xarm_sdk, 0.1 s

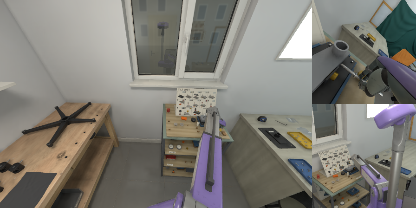R 547 -550 58, 1 0 -100, -29 -96 0, 4, tips 14 38 122, 23 57 122, 6 58 123, -8 29 64, -17 31 56. Base. Camera 41 149 798, 79 -18 -59, -23 -97 0
arm.set_servo_cartesian([547.0, -550.2, 58.1, -179.9, -0.6, -17.1])
arm.set_gripper_position(35)
arm.move_thumb(14.3, 38.4, 121.5)
arm.move_index(23.3, 56.8, 121.7)
arm.move_middle(5.9, 57.7, 122.7)
arm.move_ring(-7.7, 28.5, 64.0)
arm.move_little(-17.0, 31.1, 56.2)
base.move(0.0, 0.0, 0.0)

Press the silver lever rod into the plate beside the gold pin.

arm.set_servo_cartesian([551.5, -551.6, 58.2, -179.9, -0.6, -17.1])
arm.set_gripper_position(0)
arm.move_thumb(14.9, 47.8, 118.3)
arm.move_index(22.5, 53.2, 120.5)
arm.move_middle(5.5, 52.7, 120.9)
arm.move_ring(-7.9, 28.5, 63.0)
arm.move_little(-16.9, 31.2, 56.5)
base.move(0.0, 0.1, 0.0)
